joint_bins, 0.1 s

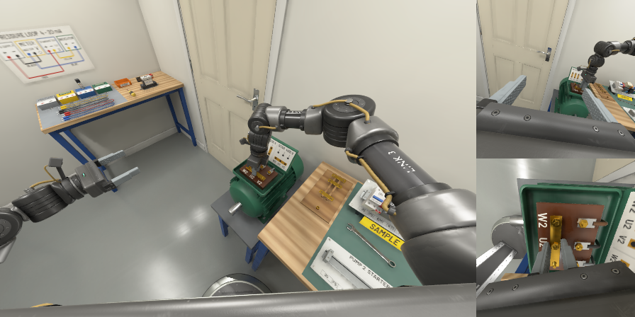R joints 89 8 -110 71 -71 6 97, 584 -105 73, -1 0 -100, 84 -54 0, 21. L joints -9 50 20 120 -41 13 -119, 490 348 262, 71 -71 -7, -70 -71 5, 110. Torso joints 813. Camera 129 -3 658, 68 -3 -74, -4 -100 0

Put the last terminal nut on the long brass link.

131 131 128 134 127 129 123 49 128 128 128 128 128 128 128 255 128
